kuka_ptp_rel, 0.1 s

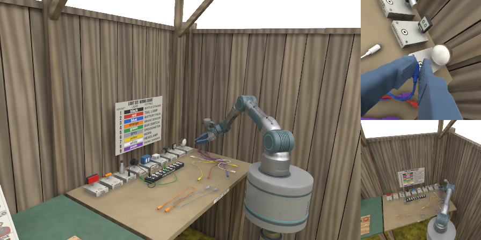R joints 45 64 70 76 53 30, 704 -398 950, 76 34 -56, 60 -71 38, 10. Torso joints 257. Base. Camera -196 1503 1619, 48 -85 -23, -87 -50 5

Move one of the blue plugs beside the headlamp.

PTP_REL {A1 -0.18, A2 0.43, A3 1.95, A4 4.96, A5 -0.89, A6 -1.41}
GRIP(5.1)
